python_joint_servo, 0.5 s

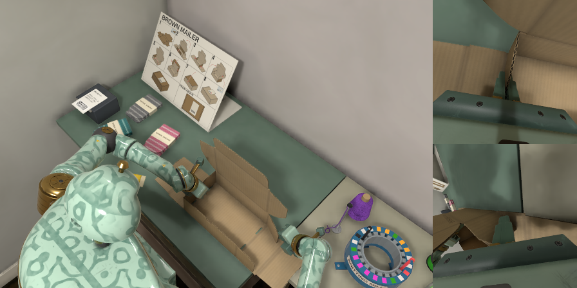R joints 41 38 -38 80 110 -81 39, 530 -191 29, 16 68 -71, 6 -73 -68, 0. L joints 69 37 -91 113 60 -90 107, 484 133 28, 52 -2 -86, -5 -100 0, 3. Torso joints 382. Base. Camera -30 -419 1258, 45 43 -79, 69 -72 0
right.servo_j([0.723, 0.666, -0.669, 1.403, 1.927, -1.412, 0.677])
right.gripper.move(0.000)
left.servo_j([1.200, 0.654, -1.596, 1.964, 1.040, -1.571, 1.869])
left.gripper.move(0.003)
torso.move(0.382)
base.move(0.000, 0.000, 0.000)

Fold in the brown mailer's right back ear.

right.servo_j([0.529, 0.657, -0.683, 1.827, 1.361, -1.128, 1.203])
left.servo_j([1.184, 0.648, -1.606, 1.956, 0.997, -1.573, 1.890])
left.gripper.move(0.000)
base.move(0.000, 0.000, 0.001)
